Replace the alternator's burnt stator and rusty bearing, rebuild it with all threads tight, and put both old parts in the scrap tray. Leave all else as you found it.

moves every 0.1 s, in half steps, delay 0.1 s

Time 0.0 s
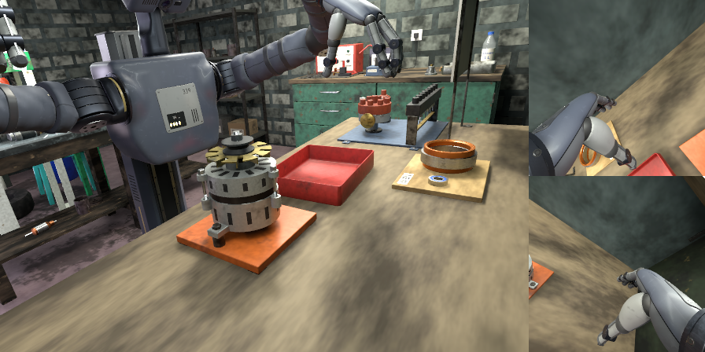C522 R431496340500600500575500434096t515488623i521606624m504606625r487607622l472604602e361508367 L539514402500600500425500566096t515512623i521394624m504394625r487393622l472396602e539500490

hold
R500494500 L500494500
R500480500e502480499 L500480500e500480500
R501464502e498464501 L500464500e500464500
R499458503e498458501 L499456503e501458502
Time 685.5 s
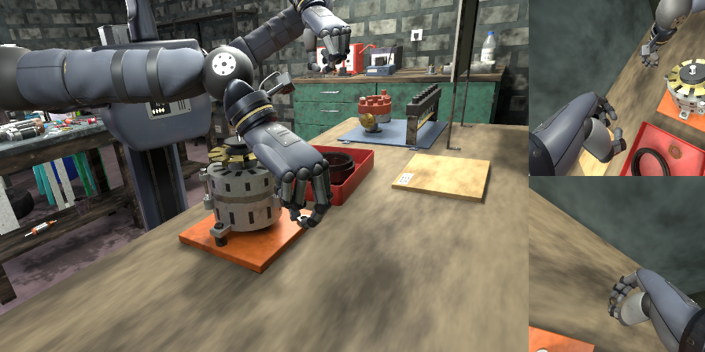C522 R508556355500600500574500433011t515534624i523562625m506559625r490543556l478542551e409504375 L528517428500600499460501592007t518468607i518437608m506457574r490460566l479461560e541478528

R484444525500490500500e476468498
R486446526500488500500e477468500
R483450530502488499500
R479454535503488501500
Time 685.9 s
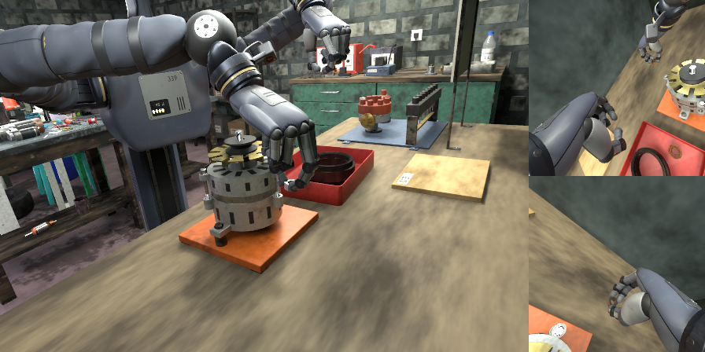C522 R504544361501600500580499440011t515534624i523562625m506559625r490543556l478542551e404497375 L528517428500600499460501592007t518468607i518437608m506457574r490460566l479461560e541478528

R477456536501490502500
R478456538500490500500
R477462542500488500500
R474470546500488500500
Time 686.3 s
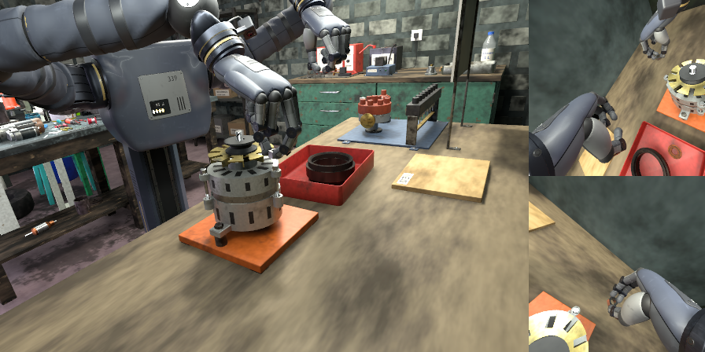C522 R499534369500600500584500446011t515534624i523562625m506559625r490543556l478542551e399493374 L528517428500600499460501592007t518468607i518437608m506457574r490460566l479461560e541478528

R473472548500490500500e475480501
R472472551500488500500e475480501
R461480567501484502500e470484500
R453490581503484501500e465492498
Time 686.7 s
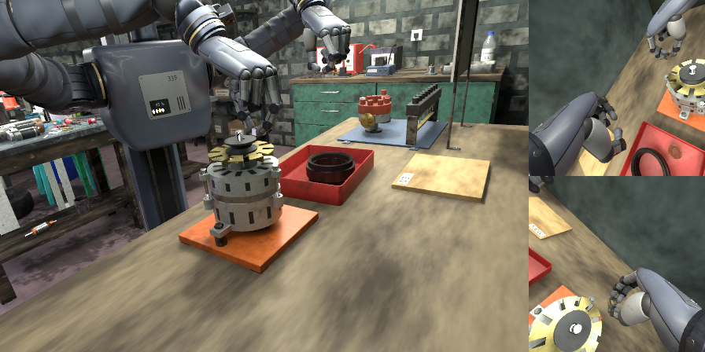C522 R493528380501600499589499455011t515534624i523562625m506559625r490543556l478542551e393489374 L528517428500600499460501592007t518468607i518437608m506457574r490460566l479461560e541477528

R459498570502486499500e470494498
R471502549500490500500
R485502524501494502500i499489496m500495498
hold
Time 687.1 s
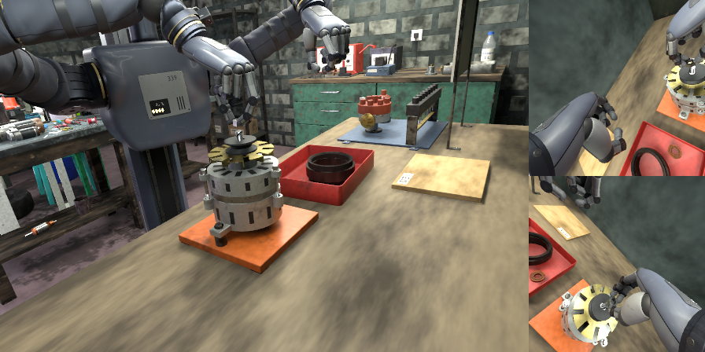C522 R485528393501600500593499463011t515534624i523562625m506559625r490543556l478542551e387487374 L528517428500600499460501592007t518468607i518437608m506457574r490460566l479461560e541478528

hold
hold
R499508503
R499514504
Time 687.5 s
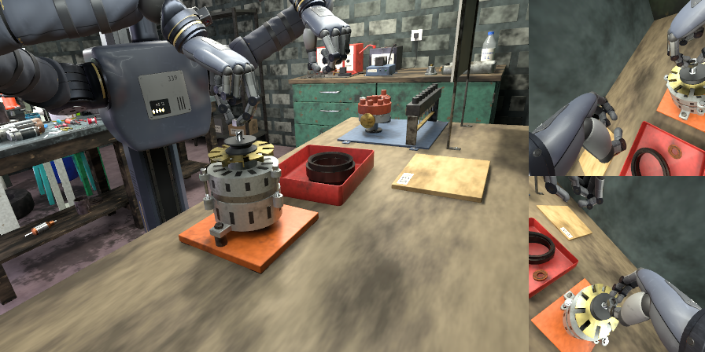C522 R485528394500600500593500463011t514534624i525562625m506559625r490543556l478542551e386487374 L528517428500600499460501592007t518468607i518437608m506457574r490460566l479461560e541478528

hold
R500502500
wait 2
R500506500
R500512500t504515495i497489496
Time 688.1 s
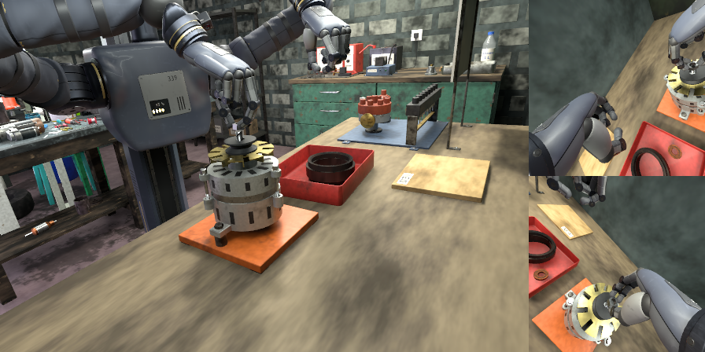C522 R485530394500600500593500464011t514534624i525562625m506559625r490543556l478542551e387488373 L528517428500600499460501592007t518468607i518437608m506457574r490460566l479461560e541478528

R500516500
R498516501
R498514501
Rt501514495i500495498m500493497
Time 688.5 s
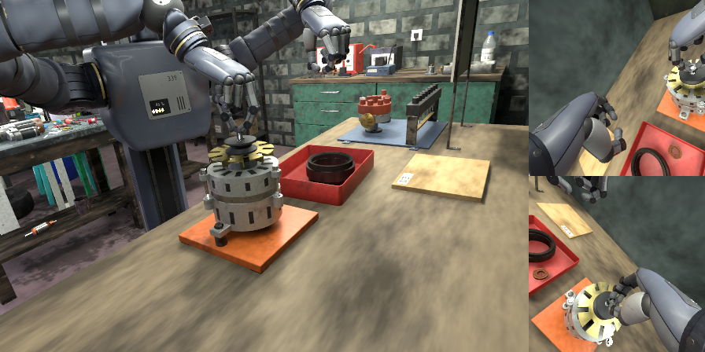C522 R485532394500600500593499463007t516537624i523559624m506559625r490543556l478542551e387489373 L528517428500600499460501592007t518468607i518437608m506457574r490460566l479461560e541477528

hold
R501510502t501513496
hold
R501506502
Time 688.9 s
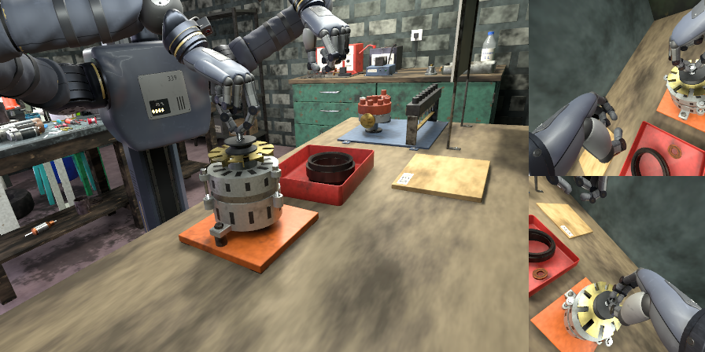C522 R485532394501600500593499463007t516537623i524559624m506559625r490543556l478542551e386489373 L528517428500600499460501592007t518468607i518437608m506457574r490460566l479461560e541478528

R500502500t501510497i499496499m500494498
Rt500503499i500498500m500498499
Rt500499500i500501500m500501500
R501502502t500498500i500502500m500502500
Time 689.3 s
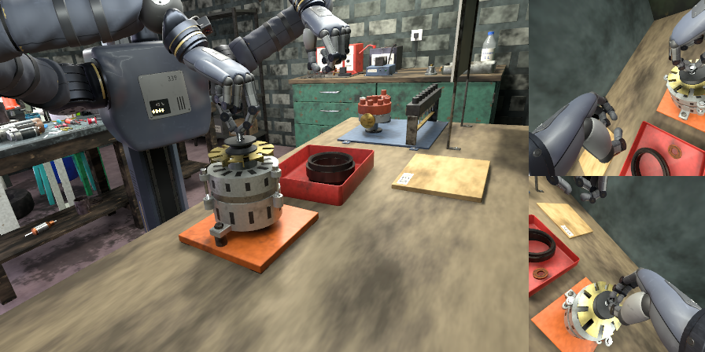C522 R485531394500600500593500463007t516537624i524559624m506559625r490543556l478542551e386489373 L528517428500600499460501592007t518468607i518437608m506457574r490460566l479461560e541478528

Rt500497500i500504500m500504500
Rt500496500i500505500m500505500
Rt500492500i500508501m500508500r500500503l500498504
Ri500507501m500505500r500499503l500499503
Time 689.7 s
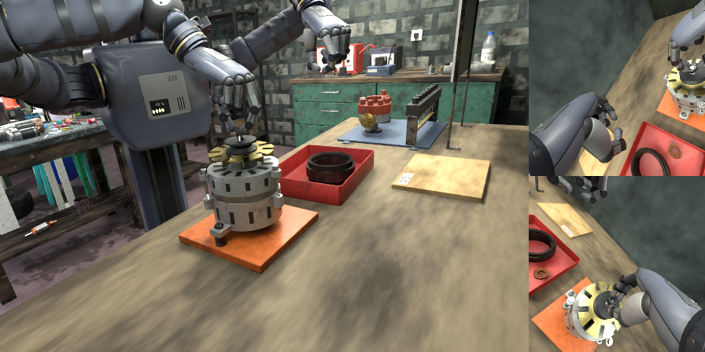C522 R485532394500600500593500464015t516533624i524563624m506563625r490543556l478542551e387489373 L528517428500600499460501592007t518468607i518437608m506457574r490460566l479461560e541478528

Rt500495501i500503501r500498507l501498505
Ri500499500r500499503l500500503
Ri500499500r500500502l500500503
Rr500500502l500500502
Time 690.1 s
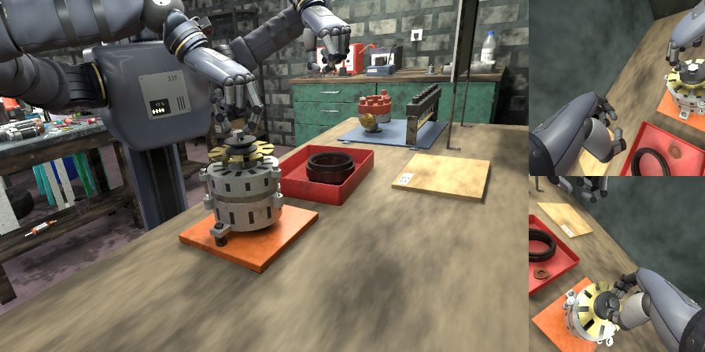C522 R485532394500600500593500464027t515526624i524568625m506568625r490541562l478540556e387489373 L528517428500600499460501592007t518468607i518437608m506457574r490460566l479461560e541478528

Rm501500500
Rr500500502l501500501
Rr500500502l501500501
R500500500500498500500
R499500498500480500500l500499501
R499500498500462500500r500499501
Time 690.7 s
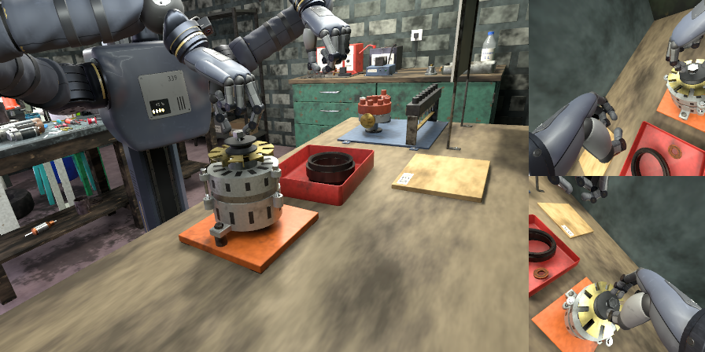C522 R485532394500600500593500464027t515526625i524568625m507568625r490541565l479540559e387489373 L528517428500600499460501592007t518468607i518437608m506457574r490460566l479461560e541478528

R501502497502454499500
R502502499500450500500
R500502500500436500500
R500504500500418500500e512538493
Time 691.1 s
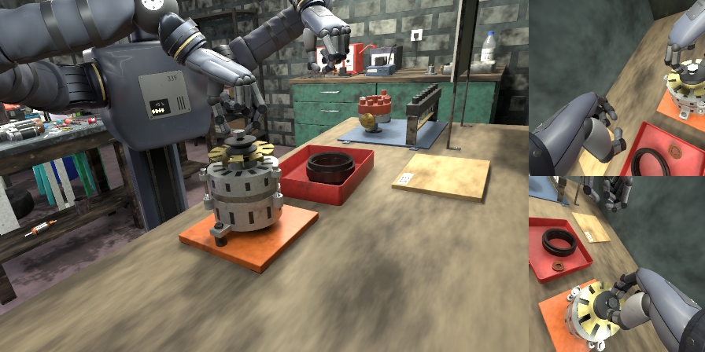C522 R485532394500600500600500496027t515526625i524568625m507568625r490540566l478539559e385495371 L528517428500600499460501592007t518468607i518437608m506457574r490460566l479461560e541478528

R499504498499408498500
R500504500499406498500
R500504500500404500500
R502504499500404500500e575516513
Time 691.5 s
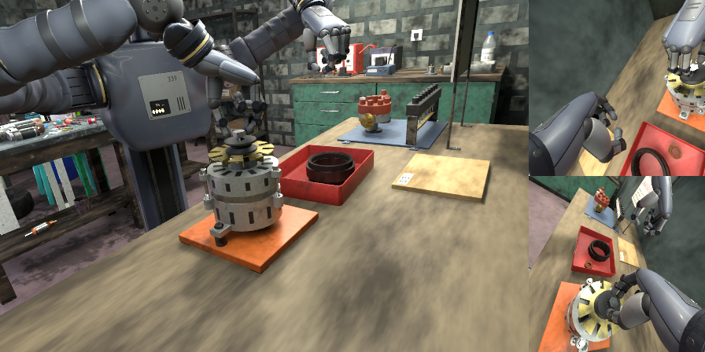C522 R485533394500600500582500558027t515526625i524568625m507568625r490540566l478539559e391504370 L528517428500600499460501592007t518468607i518437608m506457574r490460566l479461560e541478528

R503504501500404500500
R501502502498410501500
R501502502500440500500
hold
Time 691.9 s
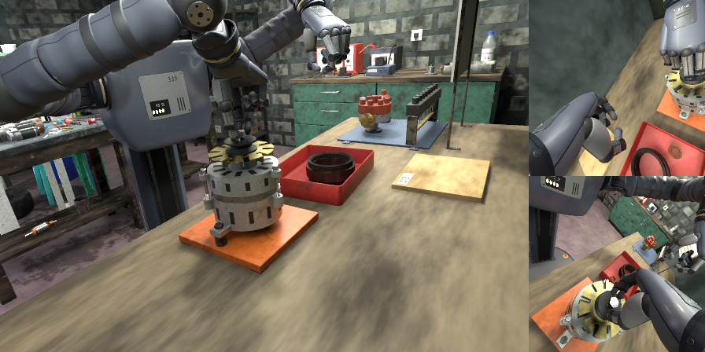C522 R485533394500600501525499597027t515526625i524568625m507568625r490540566l478539559e408507375 L528517428500600499460501592007t518468607i518437608m506457574r490460566l479461560e541478528

R497500499
R497500499497500499500t500504500i500497500m500497500
Rt500506500i500495500m500495500
R500500500t500506500
